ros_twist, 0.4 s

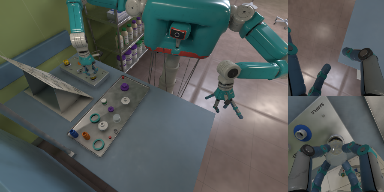R 305 -500 960, 0 1 -100, 99 -14 0, 34, tips 0 -23 123, 24 0 123, 0 24 124, -24 0 123. L 419 272 993, 27 28 -92, 66 -75 -4, 36, tips 0 25 124, 96 0 108, 0 -24 123, -96 0 108. Base. Camera 862 -54 1578, -58 -10 -81, -22 98 3

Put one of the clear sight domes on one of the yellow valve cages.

right_twist: {linear: {x: 0.001, y: -0.001, z: -0.024}, angular: {x: 0.00, y: 0.00, z: 0.00}}
right_gripper: {position: 0.019}
right_thumb: {thumb_x: 0.000, thumb_y: 0.000, thumb_z: 0.000}
right_index: {index_x: 0.000, index_y: 0.000, index_z: 0.000}
right_middle: {middle_x: 0.000, middle_y: 0.000, middle_z: 0.000}
right_ring: {ring_x: 0.000, ring_y: 0.000, ring_z: 0.000}
left_twist: {linear: {x: 0.000, y: 0.000, z: 0.000}, angular: {x: 0.00, y: 0.00, z: 0.00}}
left_gripper: {position: 0.036}
left_thumb: {thumb_x: 0.000, thumb_y: 0.000, thumb_z: 0.000}
left_index: {index_x: 0.000, index_y: 0.000, index_z: 0.000}
left_middle: {middle_x: 0.000, middle_y: 0.000, middle_z: 0.000}
left_ring: {ring_x: 0.000, ring_y: 0.000, ring_z: 0.000}
cmd_vel: {linear: {x: 0.000, y: 0.000}, angular: {z: 0.000}}
